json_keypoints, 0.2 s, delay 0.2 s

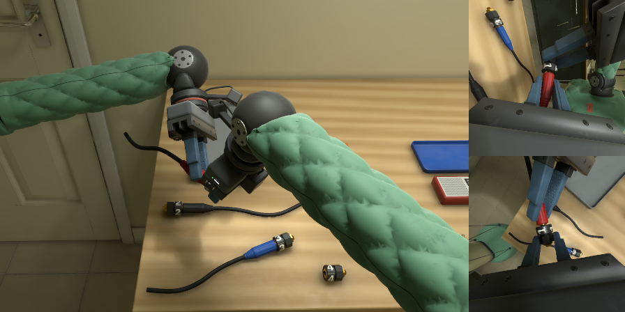R 641 -385 994, 22 33 -92, 86 -52 2, 26. L 668 -339 994, -80 -30 -52, -60 26 76, 20. Camera 143 -489 1545, 72 12 -68, 17 -98 1
{"right": {"points": [613.9, -424.5, 1103.9, 620.8, -373.3, 993.1, 660.6, -397.3, 994.2]}, "left": {"points": [763.7, -302.7, 1057.3, 656.0, -333.4, 1009.8, 680.1, -343.8, 979.1]}}

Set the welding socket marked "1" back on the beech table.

{"right": {"points": [613.9, -426.0, 1104.0, 626.0, -377.4, 993.4, 657.4, -397.1, 994.4]}, "left": {"points": [766.0, -297.4, 1055.8, 663.0, -329.6, 1002.3, 674.8, -334.5, 986.4]}}
